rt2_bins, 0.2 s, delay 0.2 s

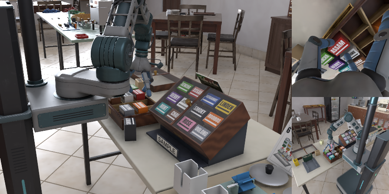R 389 186 94, -13 1 -99, -99 0 13, 48, tips 0 -37 158, 126 0 136, 0 31 157, -126 0 136. Base. Camera -165 -1065 594, 40 84 -37, 90 -43 1

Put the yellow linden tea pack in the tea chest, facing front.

0 126 128 138 128 128 128 178 128 128 128 128 128 128 128 128 128 128 128 128 128 128 128
